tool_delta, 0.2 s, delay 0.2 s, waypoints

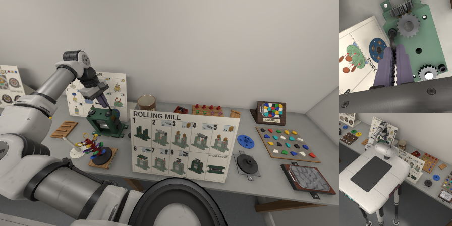R -336 393 443, 8 100 -2, -33 0 -94, 5. Base. Head 9 46. Camera 1457, 0 72 70, 100 0 0

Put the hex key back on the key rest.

R506499484500494500495 B501500500 E499500
